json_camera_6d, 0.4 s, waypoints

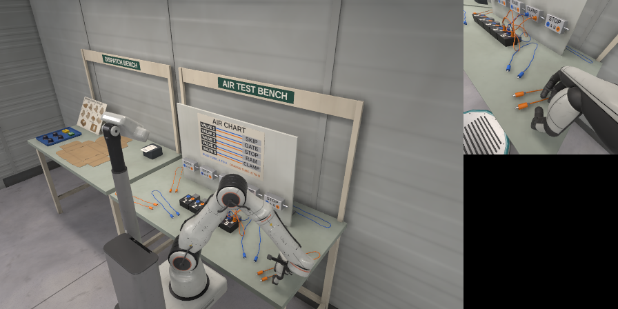R 199 559 1481, -32 80 50, 25 -44 86, 14, tips 24 41 154, 25 92 157, 9 62 105, -14 57 94, -30 56 85. Base. Camera 2063, -2 -89 -46
{"arm": {"position": [0.199, 0.559, 1.481], "rotation": [-0.912, -0.405, 0.063, 0.254, -0.439, 0.862], "gripper": 0.014, "thumb": [0.024, 0.041, 0.154], "index": [0.025, 0.092, 0.157], "middle": [0.009, 0.062, 0.105], "ring": [-0.014, 0.057, 0.094], "little": [-0.030, 0.056, 0.085]}, "base": [0.000, 0.000, 0.000]}

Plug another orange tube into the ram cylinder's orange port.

{"arm": {"position": [0.191, 0.564, 1.474], "rotation": [-0.917, -0.398, -0.007, 0.191, -0.457, 0.869], "gripper": 0.014, "thumb": [0.024, 0.041, 0.154], "index": [0.024, 0.092, 0.157], "middle": [0.009, 0.062, 0.106], "ring": [-0.015, 0.057, 0.094], "little": [-0.030, 0.055, 0.084]}, "base": [0.001, 0.000, 0.000]}
